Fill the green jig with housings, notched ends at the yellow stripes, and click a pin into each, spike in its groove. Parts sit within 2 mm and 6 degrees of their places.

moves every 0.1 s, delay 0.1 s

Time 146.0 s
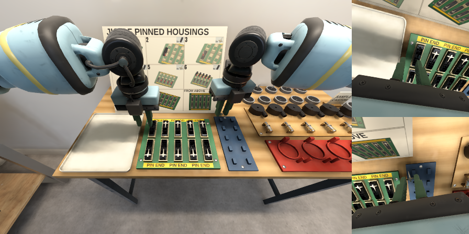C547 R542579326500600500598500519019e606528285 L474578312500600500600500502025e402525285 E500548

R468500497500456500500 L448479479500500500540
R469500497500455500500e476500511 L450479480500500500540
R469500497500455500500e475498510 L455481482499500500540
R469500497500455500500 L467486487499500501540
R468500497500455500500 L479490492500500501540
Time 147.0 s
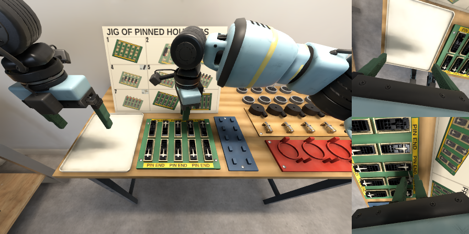C547 R507579322500600500465500594019e576530295 L443564299500600500600500502110e377524263 E500548

R468500497501455500500
R469501497500455500500e470501502
R469501497500455500500e472499500
R470503497500457500500
R473505498500461500500
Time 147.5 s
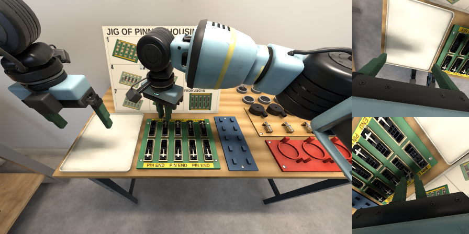C547 R490579320500600500407500537019e560532296 L443564299500600500600500502110e377524263 E500548

R481506499500471500500
R488504499500482500500
R495502499500492501500
hold
hold
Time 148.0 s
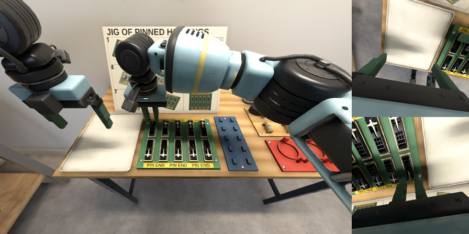C547 R482581320500600500400500499019e555534296 L443564299500600500600500502110e377524263 E500548

hold
R500504500
R500507500
R500508500
R500505500
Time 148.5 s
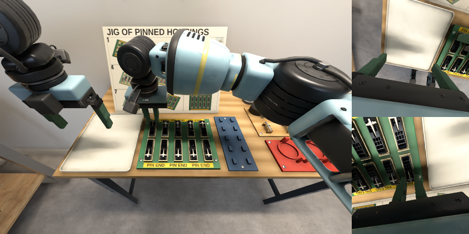C547 R482583320500600500400500500019e555535296 L443564299500600500600500502110e377524263 E500548

R500503499
R500501500500500500506
hold
R500500500
hold
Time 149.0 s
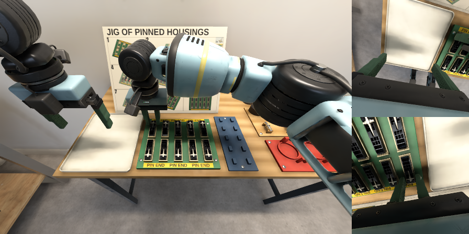C547 R483584320500600500400500500025e555535296 L443564299500600500600500502110e377524263 E500548

hold
R500497500
R500494500
R500495500
R500498500500500500475
hold
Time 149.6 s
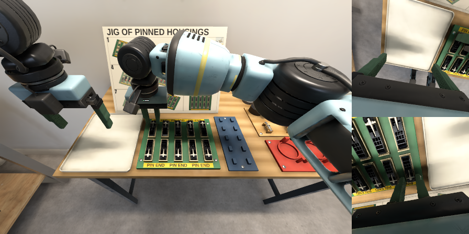C547 R483583320500600500400500500025e555535296 L443564299500600500600500502110e377524263 E500548

hold
hold
R500501500
R500504500
R500507500
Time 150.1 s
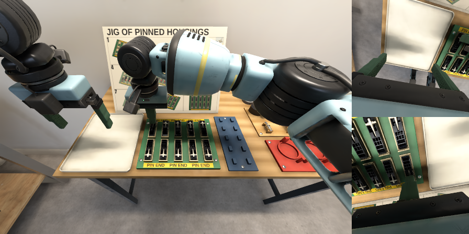C547 R483583320500600500400500500000e555535296 L443564299500600500600500502110e377524263 E500548

R500509500
R500509500
R500510500e501502500
R500509500500500499500
R500504500
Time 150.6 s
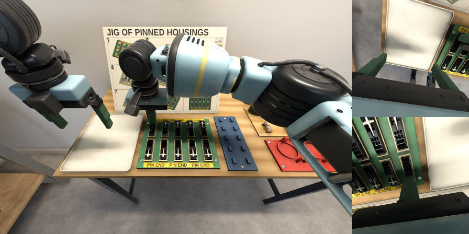C547 R482584320499600500400499500000e555535296 L443564299500600500600500502110e377524264 E500548

R501499500
R504491499
R511483497
R525482493
R540486490e543491500
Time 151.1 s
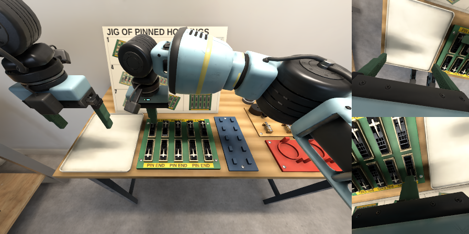C547 R485580319500600500400500500000e557533296 L443564299500600500600500502110e377524263 E500548

R551488487
R556487485499500500540
R558487484499500500540
R559488484499500500540e557495485
R560488484499500500540
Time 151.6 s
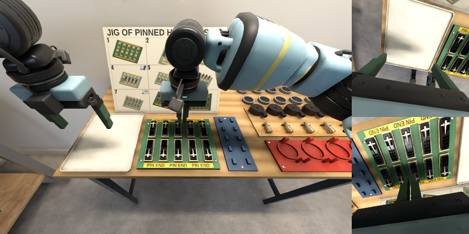C547 R511574313500600501400500500012e584531294 L443565299500600500600500502110e377524263 E500548

R560487484499500499540
R559487484499500499540
R558487484499500500540e549497469
R556488485499500500540
R551489487
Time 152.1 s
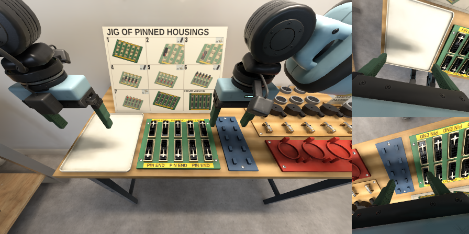C547 R545566303499600500400499500091e618529277 L443564299500600500600500502110e377524263 E500548

R538492490
R523495494
R510498498
R503499500
hold
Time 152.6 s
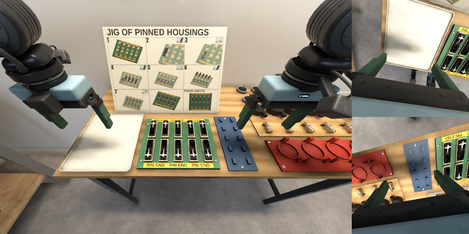C547 R559563300499600500400499500110e627530270 L443565299500600500600500502110e377524263 E500548

hold
hold
hold
hold
hold
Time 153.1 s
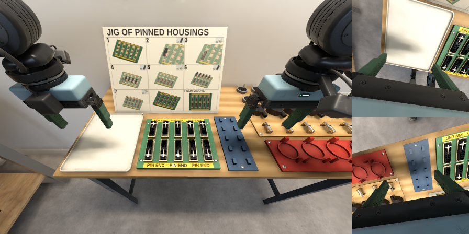C547 R560563300500600500400500500110e627530270 L443565299500600500600500502110e377524263 E500548

hold
hold
hold
hold
hold
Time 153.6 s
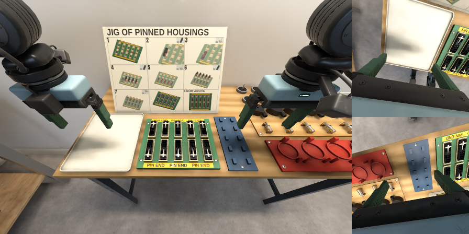C547 R559563300500600500400500500110e627530270 L443565299500600500600500502110e377524263 E500548

done
